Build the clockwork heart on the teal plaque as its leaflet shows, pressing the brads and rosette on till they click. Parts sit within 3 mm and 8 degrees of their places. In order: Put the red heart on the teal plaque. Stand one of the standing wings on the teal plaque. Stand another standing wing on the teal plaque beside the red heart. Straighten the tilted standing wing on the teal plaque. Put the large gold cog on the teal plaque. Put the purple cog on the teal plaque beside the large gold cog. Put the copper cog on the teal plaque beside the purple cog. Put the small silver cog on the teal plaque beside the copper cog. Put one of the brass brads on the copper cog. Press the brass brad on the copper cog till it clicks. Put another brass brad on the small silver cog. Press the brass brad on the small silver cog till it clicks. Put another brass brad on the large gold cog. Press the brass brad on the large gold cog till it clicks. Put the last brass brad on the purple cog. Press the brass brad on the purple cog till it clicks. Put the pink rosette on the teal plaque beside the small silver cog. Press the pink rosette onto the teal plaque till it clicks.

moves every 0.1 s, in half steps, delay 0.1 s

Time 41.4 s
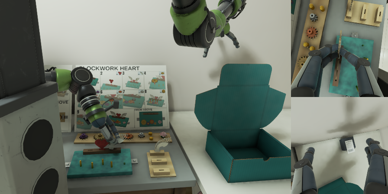C520 R588528505535581548593463494126t500425646i512574647m488574647e534504414 L474599416547587515518507402000t500507645i512492646m488493646e371527385

L496502499
hold
hold
L497504497
L497502497
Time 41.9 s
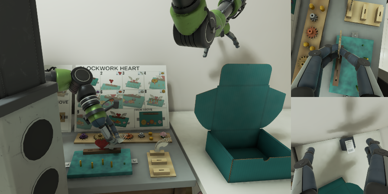C520 R588528505535581548593463494126t500425646i512574647m488574647e534504414 L474599416547587515518507402000t500507645i512492646m488493646e371527385

L499500498
hold
L497498497
L494496499
